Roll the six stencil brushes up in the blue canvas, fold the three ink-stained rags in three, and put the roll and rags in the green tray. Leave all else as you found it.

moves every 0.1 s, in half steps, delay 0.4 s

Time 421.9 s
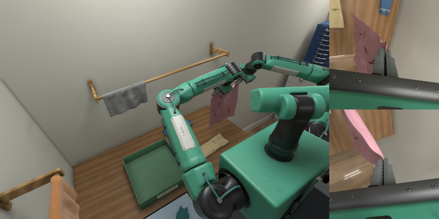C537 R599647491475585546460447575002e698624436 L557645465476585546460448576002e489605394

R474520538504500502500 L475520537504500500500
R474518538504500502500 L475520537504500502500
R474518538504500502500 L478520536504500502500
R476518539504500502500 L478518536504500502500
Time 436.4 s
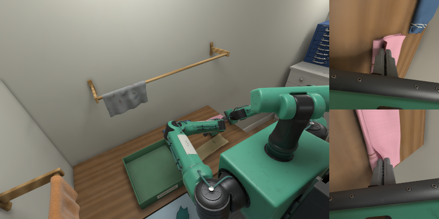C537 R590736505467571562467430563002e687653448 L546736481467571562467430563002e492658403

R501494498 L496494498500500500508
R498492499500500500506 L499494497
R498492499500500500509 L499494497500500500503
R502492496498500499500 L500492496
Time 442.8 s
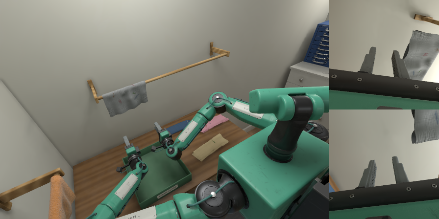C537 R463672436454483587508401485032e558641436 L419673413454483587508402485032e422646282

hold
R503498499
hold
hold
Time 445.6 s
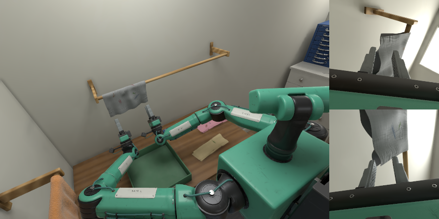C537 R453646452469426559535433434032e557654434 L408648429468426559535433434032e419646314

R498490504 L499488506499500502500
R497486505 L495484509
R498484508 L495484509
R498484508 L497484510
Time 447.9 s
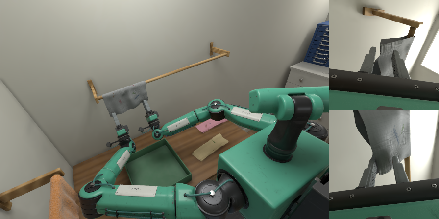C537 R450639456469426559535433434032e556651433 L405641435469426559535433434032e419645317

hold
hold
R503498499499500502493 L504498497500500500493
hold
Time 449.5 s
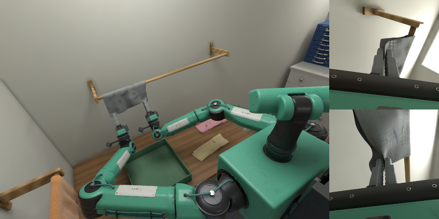C537 R450639456469425559535433434005e556651433 L405641435469426560535433435005e419645317

hold
hold
R505498498500500500504
L504498497502500501504
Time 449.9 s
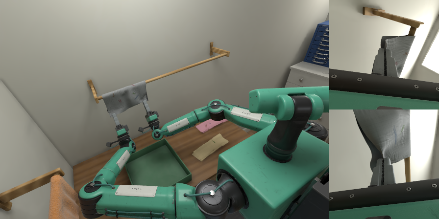C537 R449639456469425559535433434002e556651433 L405641435469426560535433435002e419645317

hold
hold
hold
L504496500
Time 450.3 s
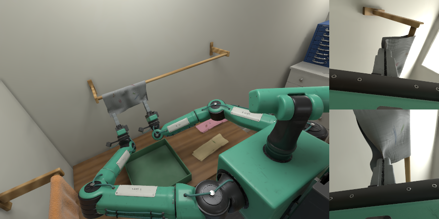C537 R450639456469426559535433434002e556651433 L405641435469426559535433435002e419645317

hold
R505496496498500499500 L505494496496500498500
R507494492493500496500 L508492490493500496500
R512490486485500494500 L510486482488500493500
R516486479480500491500e516480516 L516480475481500489500
R517484473475500487500e514478517 L520476468475502487500
R519484469472500485500e516480516 L522476464472502485500e505480421
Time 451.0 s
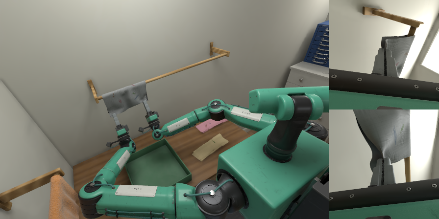C537 R450639456468427560534432435002e557651434 L405641435468427561534432436002e419644315

R518484467469498485500 L520478463469500485500
R522482469469500485500 L521476466469500485500
R522484469472500485500 L521482466470500484500
R521482466472500485500 L521480466470500484500
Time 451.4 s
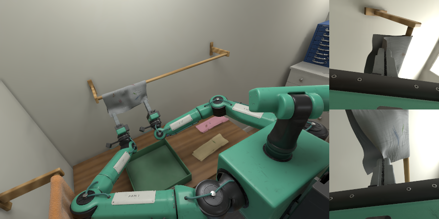C537 R453637451463441571527419448002e561646438 L408638429462441571527419447002e419640299

R522482464470500484500 L522480464469500485500
R522482464470500484500 L522482464471500486500
R522482464472500485500 L522482464472500485500
R524484465471500486500 L522482464470500484500
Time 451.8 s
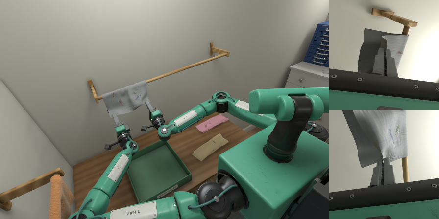C537 R457633444456464582517407468002e564643441 L412633421456464582516407468002e422639283

R524484465469500485500e491484491 L522482464470500484500e509502484
R525484463470500484500e495486493 L524484465470500484500e508498481
R526482464470500484500e485490485 L524486465467500485500e505496491
R525484466470502484500e485492482 L524484465469500485500e505494496
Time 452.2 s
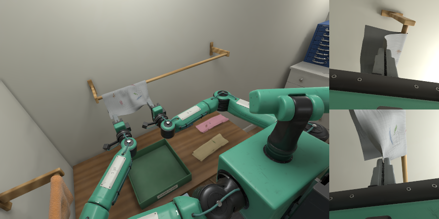C537 R461629436453489588505401490002e563641440 L416629413453489588505401490002e425640273

R525482463472502485500e485484482 L525484466470500484500
R526482464471500486500e488470484 L525482463470500484500
R527482462469500485500e493462487 L526484464468500483500
R527482462470500484500e498448487 L527484462468500483500
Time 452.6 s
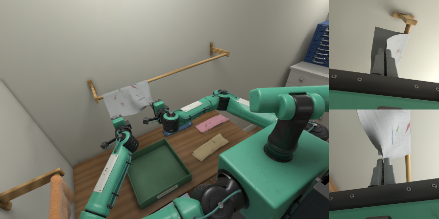C537 R465627430453512587494401511002e561639439 L420626406453512588494401510002e426640270

R529484463470500484500e508432490 L527486462469500485500
R532486463469502485500e515426492 L530488462469500485500
R534490462470502484500e516430491 L532490463470500484500
R539488462470500484500e516436491 L543480467469500485500
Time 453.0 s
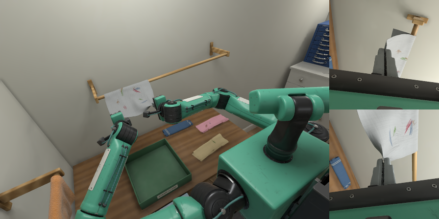C537 R471623420457540581481408536002e559629435 L426622397457540581481408535002e426635271

R498500512510500508500e492526502 L508496498500500500500
hold
hold
hold
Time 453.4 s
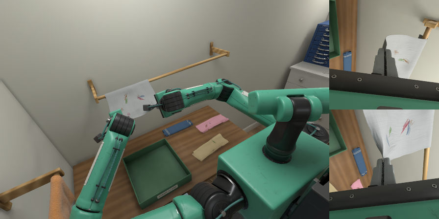C537 R476621414463560571472420553002e562617433 L429622391461555574473417548002e426634272

hold
hold
hold
hold
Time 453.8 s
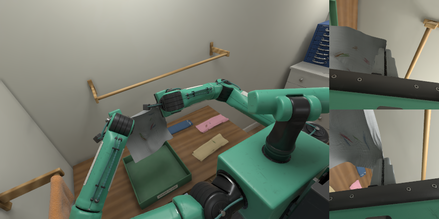C537 R475621416461556574475417550002e561620434 L429622391461556573473417549002e426634272

R506498497
hold
hold
hold
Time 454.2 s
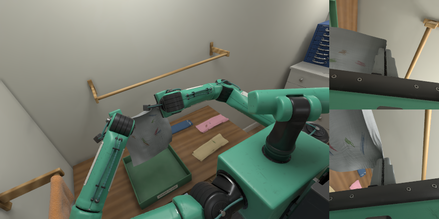C537 R475621415461555574475417549002e561620434 L429622391461556574473417548002e426634272

hold
hold
hold
hold
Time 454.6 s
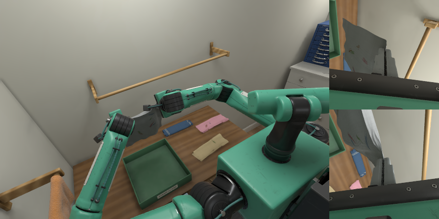C537 R475621415461555574475417549002e561620434 L429622391461556574473417548002e426634272

hold
hold
hold
hold
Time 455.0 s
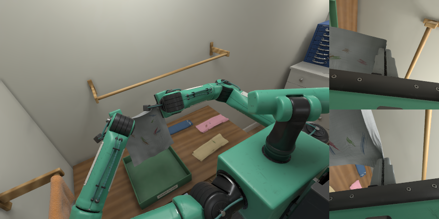C537 R475621415461555574475417549002e561620434 L429622391461556574473417548002e426634272

hold
hold
hold
hold
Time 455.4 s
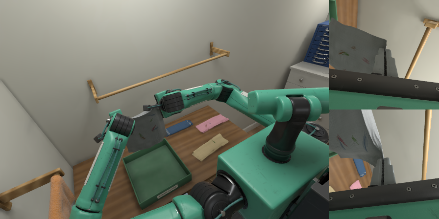C537 R475621415461555574475417549002e561620434 L429622391461556574473417548002e426634272

hold
hold
hold
hold
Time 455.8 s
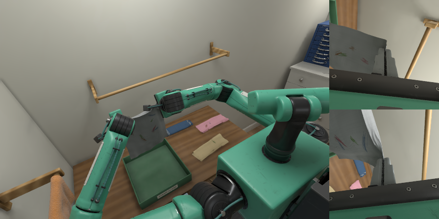C537 R475621415461555574475417549002e561620434 L429622391461556574473417548002e426634272

hold
hold
hold
hold
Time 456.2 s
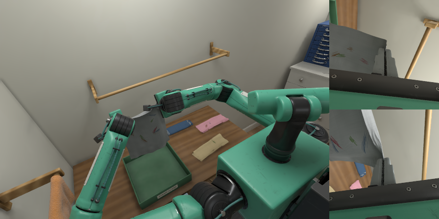C537 R475621415461555574475417549002e561620434 L429622391461556574473417548002e426634272

hold
hold
hold
hold
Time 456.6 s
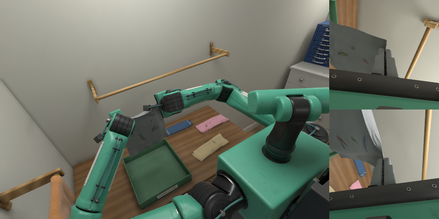C537 R475621415461555574475417549002e561620434 L429622391461556574473417548002e426634272

hold
hold
hold
hold
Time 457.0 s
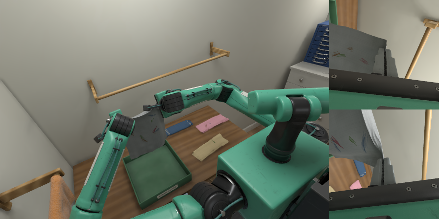C537 R475621415461555574475417549002e561620434 L429622391461556574473417548002e426634272

hold
hold
hold
hold
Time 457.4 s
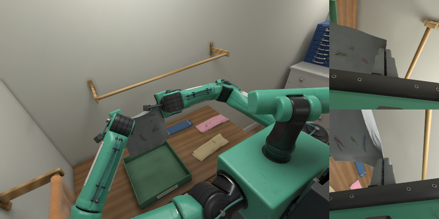C537 R475621415461555574475417549002e561620434 L429622391461556574473417548002e426634272

hold
hold
hold
hold
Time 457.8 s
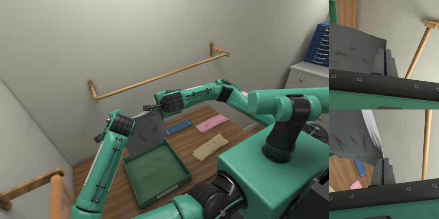C537 R475621415461555574475417549002e561620434 L429622391461556574473417548002e426634272

hold
hold
hold
hold
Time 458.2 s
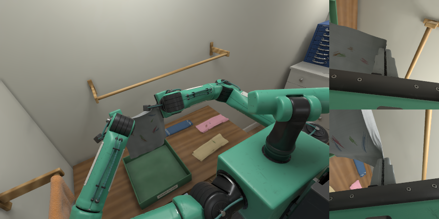C537 R475621415461555574475417549002e561620434 L429622391461556574473417548002e426634272

hold
hold
hold
hold
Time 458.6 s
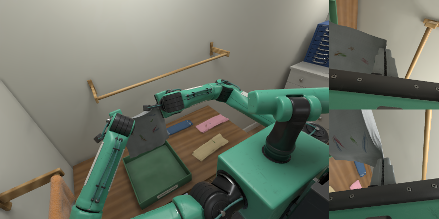C537 R475621415461555574475417549002e561620434 L429622391461556574473417548002e426634272

hold
hold
hold
hold
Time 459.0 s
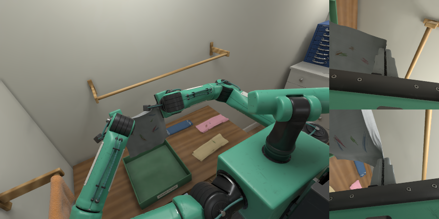C537 R475621415461555574475417549002e561620434 L429622391461556574473417548002e426634272

hold
hold
hold
hold
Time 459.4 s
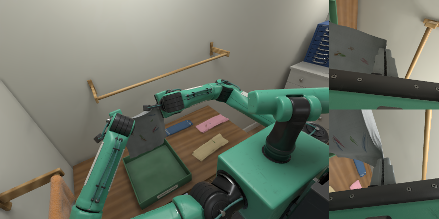C537 R475621415461555574475417549002e561620434 L429622391461556574473417548002e426634272

hold
hold
hold
hold
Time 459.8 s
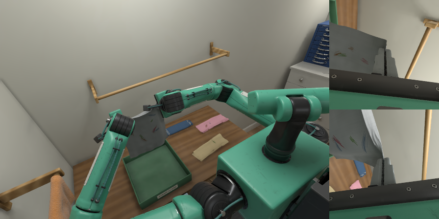C537 R475621415461555574475417549002e561620434 L429622391461556574473417548002e426634272

hold
hold
hold
hold
hold
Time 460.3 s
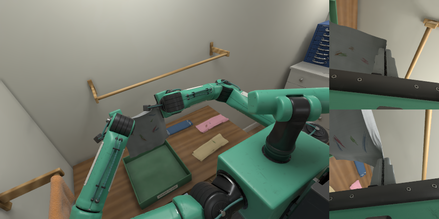C537 R475621415461555574475417549002e561620434 L429622391461556574473417548002e426634272

hold
hold
R507498499 L509496500
R507500504e507490504 L509498505
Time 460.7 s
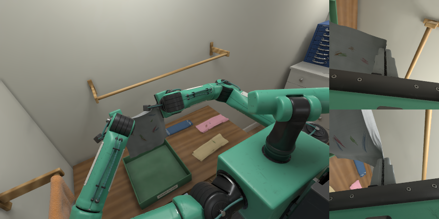C537 R475621415461555574475417549002e561620434 L429622391461556574473417548002e426634272

R509502509498500499500e512484507 L510500510497500501500
R512504516e513488509 L514500517
R514506521498498499500e516492513 L520500527496502503500
R506494497500500500500e490504492 L507496504500500500500
hold
